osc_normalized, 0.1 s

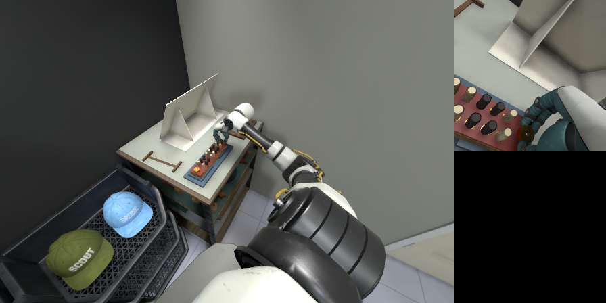R 494 -484 66, 0 -1 -100, 99 13 0, 16, tips 14 32 124, 24 64 125, 6 62 125, -9 40 62, -21 39 57. Base. Head -46 45. Camera 63 -73 603, 48 -50 -72, -72 -70 1

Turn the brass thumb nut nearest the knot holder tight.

[-0.003, 0.001, 0.001, 0.000, 0.001, -0.306, 0.97, 0.006, 0.013, -0.006, 0.000, -0.007, 0.000, 0.001, -0.006, -0.006, 0.000, 0.000, -0.009, 0.000, 0.000, 0.000, 0.000, 0.000, 0.000, 0.000, 0.000]
